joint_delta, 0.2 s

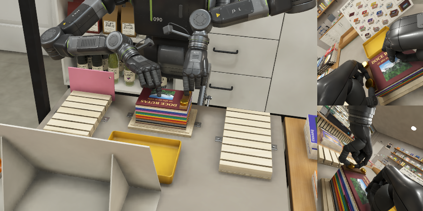R joints 65 32 -67 118 -151 42 -142, 497 58 884, 36 44 -82, 52 64 57, 0, tips 21 44 80, 17 49 125, 6 44 74, -10 40 66, -22 38 59. L joints 126 44 -118 128 62 -70 94, 464 150 885, 0 -1 -100, -100 -7 0, 11, tips 17 -29 106, 18 -65 108, 6 -44 63, -10 -41 57, -22 -41 52. Torso joints 190. Camera 1547 304 1531, -82 -19 -54, -24 97 2

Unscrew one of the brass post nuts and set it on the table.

R491496487485498503495500t500499500i504482492m500500500r500500501l500500500 L501499501498503501496489t501491496i502512494m500500500r500499499l500499499 T499
